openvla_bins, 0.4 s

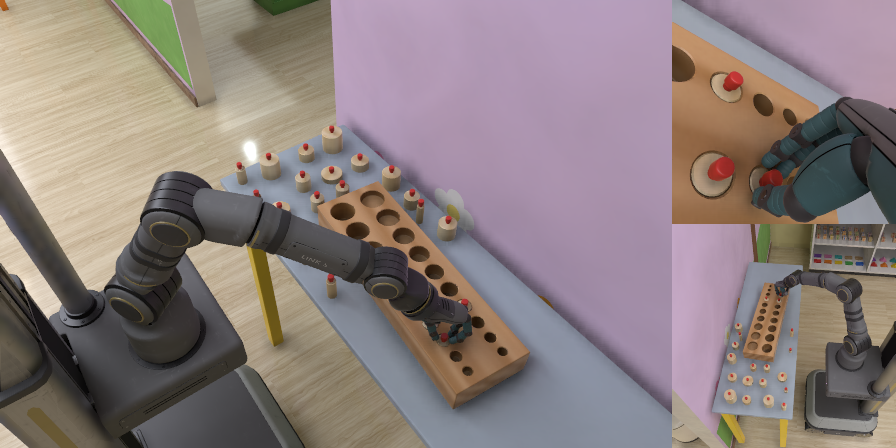R 191 193 984, 5 69 72, 100 -1 -7, 16, tips 12 22 105, 20 49 107, 5 50 106. Base. Camera 939, -4 -68 -74

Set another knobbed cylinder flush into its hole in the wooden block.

132 94 140 129 121 122 108 129 127 129 128 133 128 128 132 128 128 128 128
